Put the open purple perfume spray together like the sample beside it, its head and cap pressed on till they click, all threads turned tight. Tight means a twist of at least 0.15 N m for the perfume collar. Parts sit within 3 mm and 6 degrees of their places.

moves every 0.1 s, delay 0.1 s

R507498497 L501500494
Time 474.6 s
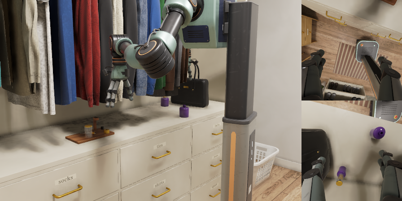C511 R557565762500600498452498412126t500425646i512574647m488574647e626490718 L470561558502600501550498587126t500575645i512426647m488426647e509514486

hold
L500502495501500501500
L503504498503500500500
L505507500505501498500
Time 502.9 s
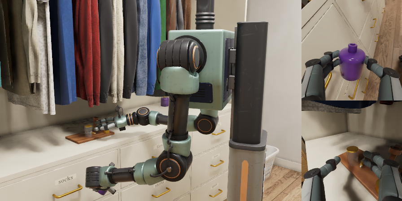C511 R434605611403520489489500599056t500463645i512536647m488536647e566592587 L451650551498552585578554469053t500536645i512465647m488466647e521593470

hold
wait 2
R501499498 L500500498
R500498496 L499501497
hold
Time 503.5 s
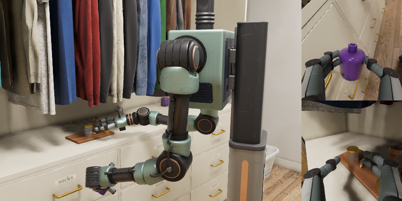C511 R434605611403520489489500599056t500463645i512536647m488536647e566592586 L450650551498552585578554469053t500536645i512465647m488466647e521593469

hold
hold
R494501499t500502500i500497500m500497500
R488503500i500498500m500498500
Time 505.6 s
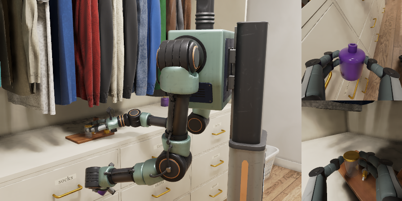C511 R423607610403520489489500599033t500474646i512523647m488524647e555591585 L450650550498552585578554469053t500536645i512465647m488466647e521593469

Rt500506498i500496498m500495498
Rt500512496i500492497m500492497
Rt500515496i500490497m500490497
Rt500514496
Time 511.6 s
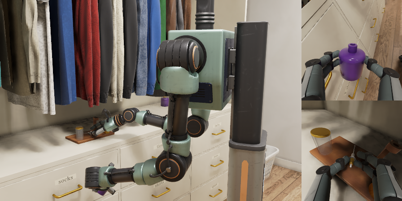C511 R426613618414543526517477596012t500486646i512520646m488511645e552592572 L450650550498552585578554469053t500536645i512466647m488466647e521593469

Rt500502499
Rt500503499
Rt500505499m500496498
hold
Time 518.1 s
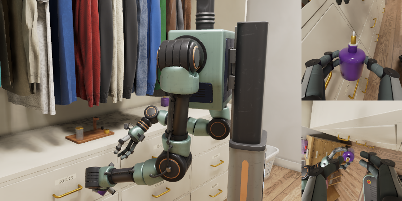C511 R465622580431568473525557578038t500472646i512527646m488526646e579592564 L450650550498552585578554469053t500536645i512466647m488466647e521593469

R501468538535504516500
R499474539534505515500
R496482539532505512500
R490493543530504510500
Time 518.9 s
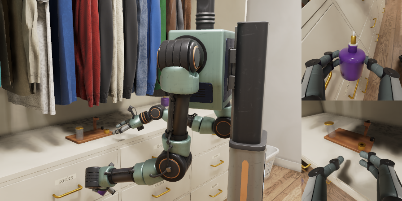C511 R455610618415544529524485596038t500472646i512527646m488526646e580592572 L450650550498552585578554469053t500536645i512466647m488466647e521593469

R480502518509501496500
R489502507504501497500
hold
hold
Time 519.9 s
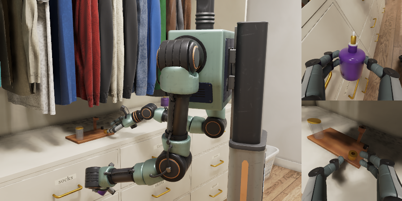C511 R449610624417545533525476594038t500472646i512527646m488526646e572593575 L450650550498552585578554469053t500536645i512466647m488466647e521593469

R487506506
R488505504
R490504502
R492503502
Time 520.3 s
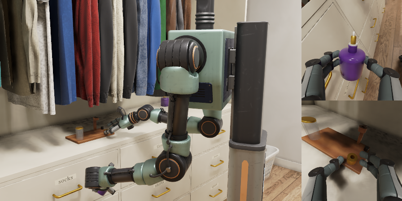C511 R444613626417545533525476594038t500472646i512527646m488526646e567593577 L450650550498552585578554469053t500536645i512466647m488466647e521593469

R495502501
hold
hold
hold
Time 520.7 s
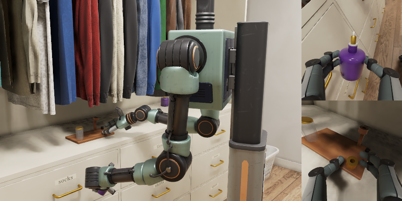C511 R442613627417545533525476594037t500472646i512527646m488526646e565593577 L450650550498552585578554469053t500536645i512466647m488466647e521593469

Rt500504499m500495501
Rt500509499
hold
Rt500507500m500495501
Rm500494500
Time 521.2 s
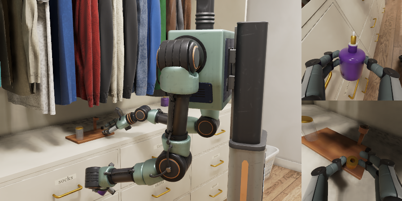C511 R442614627417545533525476594027t500480645i512527646m488522647e565593577 L450650550498552585578554469053t500536645i512466647m488466647e521593469

Rm500494500
Rt500504500m500493500
hold
Rm500493499
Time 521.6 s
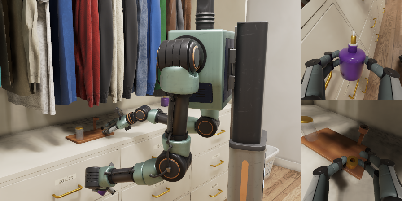C511 R442613627417545533525476594025t500481646i512527646m488520649e565593577 L450650550498552585578554469053t500536645i512466647m488466647e521593469

Rt500504499
hold
hold
R504494497
R508489495501499501500
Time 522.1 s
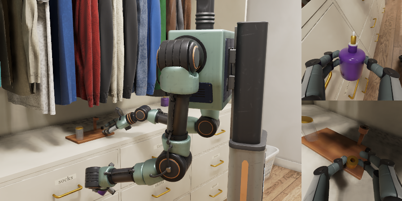C511 R442613627417545533525476594025t500481646i512527646m488520649e566593577 L450650550498552585578554469053t500536645i512466647m488466647e521593469

R510487491503496504500 L501499499500500499500
R511490485504493507500 L501497501501501497500
R512496473502489506500 L501493504501503491500
R512501462499487504500 L502490508502505486500
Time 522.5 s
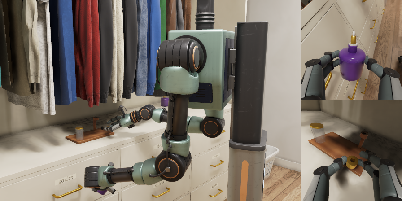C511 R447609621412539527518475595025t500481646i512527646m488520649e573593575 L451649551502551586580550468053t500536645i512466647m488466647e519593470

R511501452497484502500 L503485511502506480500
R511498447496483500500 L503482514502507476500
R511495444494481499500 L503480515501508474500
R510494443493479499500 L504479516501509474500
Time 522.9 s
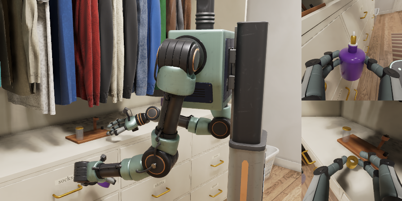C511 R451608600408539504496480598025t500481646i512527646m488520649e580592567 L452642557526544586589524461053t500536645i512466647m488466647e506590475

R510493442493477499500 L505479516501508474500
R510493443493476499500 L505479515500507475500
R509496450493478499500 L505484511500506480500
R506501461494481499500 L503489506500504487500
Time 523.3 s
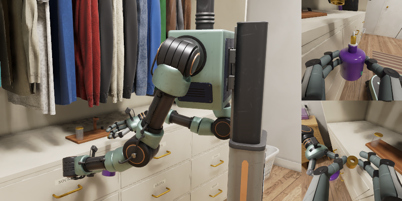C511 R455605578412539472466490593025t500481646i512527646m488520649e581591561 L454634564548531582587493451053t500536645i512466647m488466647e493585482

R504509473496485499500 L503494502500502493500
R502515484498490499500 L502497500
R502518491499494499500
R501517494 L501499499500500500500
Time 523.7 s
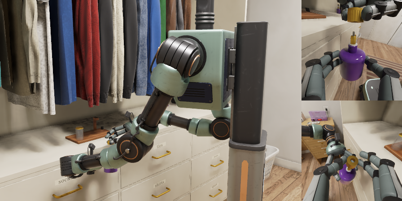C511 R457610570418539457451494587025t500481646i512527646m488520649e579592562 L455632565552528581586488450053t500536645i512466647m488466647e490583483

R501511496
hold
hold
hold
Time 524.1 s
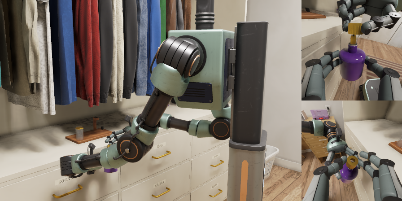C511 R457613569419539457451494587025t500481646i512527646m488520649e579592562 L455632565552528581586488450053t500536645i512466647m488466647e490583483

hold
hold
hold
hold
hold
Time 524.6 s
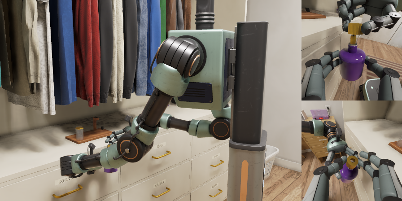C511 R457613569419539457451494587025t500481646i512527646m488520649e579592562 L455632565552528581586488450053t500536645i512466647m488466647e490583483

hold
L502499498
hold
hold
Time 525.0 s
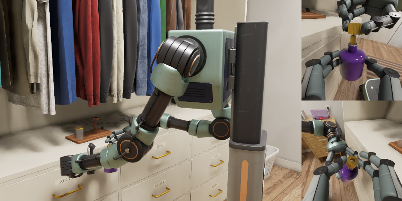C511 R457613569419539457451494587025t500481646i512527646m488520649e579592562 L455632565552528581586488450053t500536645i512466647m488466647e491583483

hold
R499505498501500501500
R498509498501501502500
R499512497
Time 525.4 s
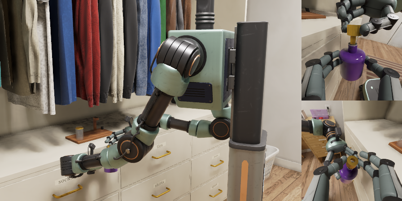C511 R456615569418538457451493587025t500481646i512527646m488520649e579592562 L455632565552528581586488450053t500536645i512466647m488466647e491583483

R500512496
R501512495
R501512496
R501508497
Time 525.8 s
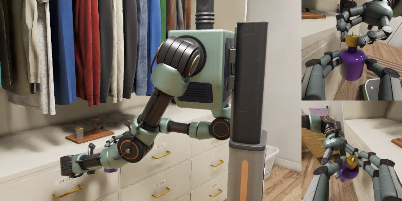C511 R456620568418538458452493587025t500481646i512527646m488519649e579591561 L455632565552528581586488450053t500536645i512466647m488466647e491583483

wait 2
Rt500503499m500495499
Rt500501500m500498500
R502500499t500499500i500501500m500501500
R503500500t500498500i500503500m500502500
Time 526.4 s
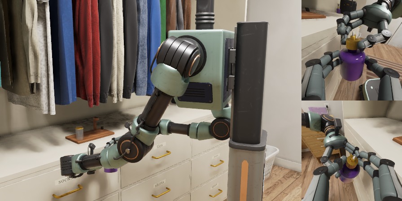C511 R456620568418538458452493587026t500480646i512527646m488520649e579591561 L455632565552528581586487450053t500536645i512466647m488466647e491583483

R509497503t500497500i500504500m500503500
R517493506501499501500t500496499i500505500m500504499
R523490510507494504500t500493499i500505500m500508498
R525489511514487508500t500495499i500501500m500505498 L501500497499500500500
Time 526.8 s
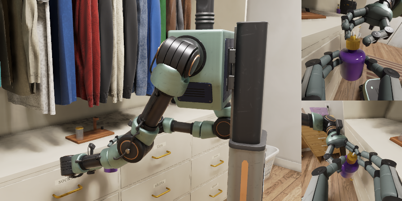C511 R462617571418538456449488585035t500475646i512532646m488524648e585591566 L455632565552528581586488450053t500536645i512466647m488466647e491583483

R521492508521479514500i500498500 L502502495497501500500
R515497504526473519500i500495500m500500499 L502504493495503499500
R507502501528470523500i500494500 L503507489492504499500
R502505498528469525500 L503508486489505499500
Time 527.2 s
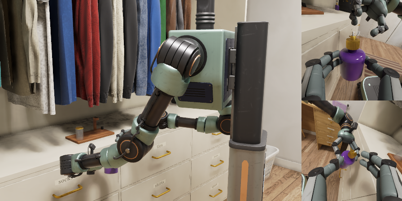C511 R469616574427536441432449553038t500472645i512528646m488527647e588590580 L455634562555533577584483448053t500536645i512466647m488466647e490583483

R499506496527468527500 L505509484488506499500
R498507494527468528500 L505509484487506499500
R497508494526469529500t500501500 L506510484487505499500
R496508494525468529500 L506510484486505500500
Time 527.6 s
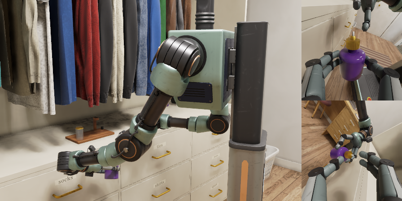C511 R468618572444535425449414498037t500472645i512526646m488526647e576591586 L457638556561545565579472446053t500536645i512466647m488466647e489582483

R495509494524468529500 L506510484486506500500
R495509494524468530500 L506509484486506499500
R496509493523467531500 L506509484487505499500
R496509493523467531500 L506509485487505500500
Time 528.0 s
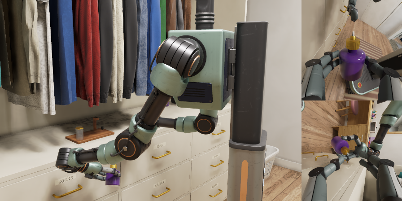C511 R467622570464541416500410456036t500473645i512526646m488526647e562592586 L459643549566556550575460447053t500536645i512466647m488466647e488582485

R496510492522466530500 L506508486488505500500
R496511491522466530500 L505507488489504500500
R495513487521466529500 L504505489492503500500
R495516482520467528500 L504504492494502500500
